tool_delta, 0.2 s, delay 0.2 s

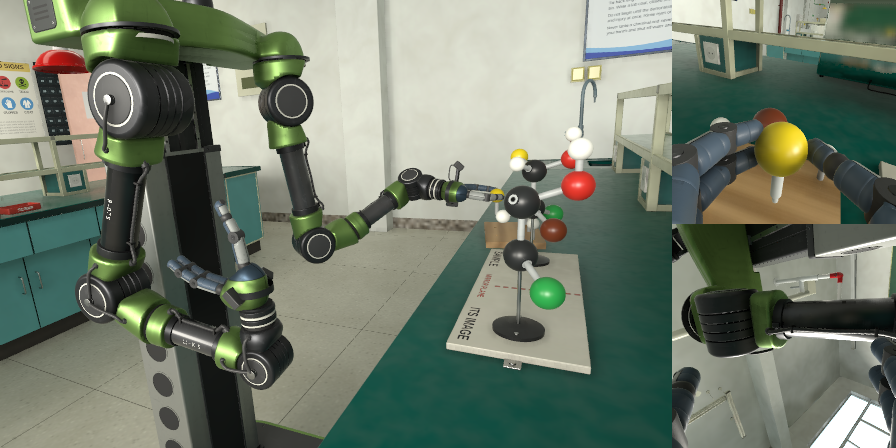R -241 174 688, -64 -73 25, -68 68 27, 126, tips 0 -75 146, 12 74 147, -12 74 147. L 432 233 1180, 99 16 -1, -1 1 -100, 31, tips 0 24 144, 12 -24 146, -12 -25 146. Base. Camera 1197, -2 23 97, 100 7 0

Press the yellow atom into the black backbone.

R500500500 L606507487495515513485t500476490i500519494m500521493 B500500500
